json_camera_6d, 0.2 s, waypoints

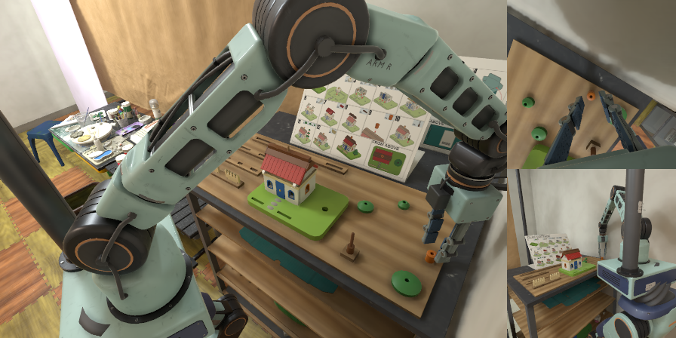R 389 160 596, 11 79 61, 6 61 -79, 37. Base. Camera 598, -11 -79 -61
{"arm": {"position": [0.389, 0.160, 0.596], "rotation": [0.992, -0.127, -0.023, 0.059, 0.605, -0.794], "gripper": 0.037}, "base": [0.000, 0.000, 0.000]}

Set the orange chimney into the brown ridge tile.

{"arm": {"position": [0.389, 0.159, 0.596], "rotation": [0.992, -0.125, -0.021, 0.060, 0.606, -0.793], "gripper": 0.037}, "base": [0.000, 0.000, 0.000]}
